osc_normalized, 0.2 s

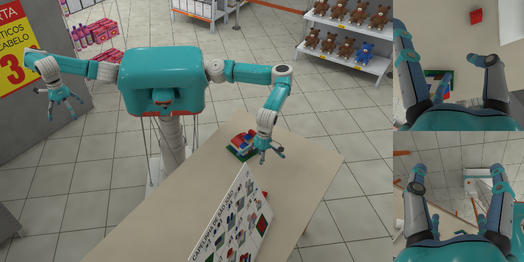R 327 -393 326, 0 0 -100, -70 71 0, 126, tips 0 -73 123, 72 0 123, 0 72 123, -72 0 123. L 478 435 144, 9 -1 -100, 99 -12 9, 43, tips 0 28 123, 95 0 110, 0 -28 123, -96 0 108. Base. Camera 1314 167 1137, -71 -1 -70, 2 100 -3

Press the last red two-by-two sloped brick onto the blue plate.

[0.000, 0.000, 0.000, 0.000, 0.000, 0.000, -1.00, 0.000, 0.000, 0.000, 0.000, 0.000, 0.000, 0.000, 0.000, 0.000, 0.000, 0.000, 0.000, 0.262, 0.020, -0.231, -0.017, -0.037, -0.305, 0.32, 0.000, 0.000, 0.000, 0.000, 0.000, 0.000, 0.000, 0.000, 0.000, 0.000, 0.000, 0.000, 0.000, 0.000, 0.000]
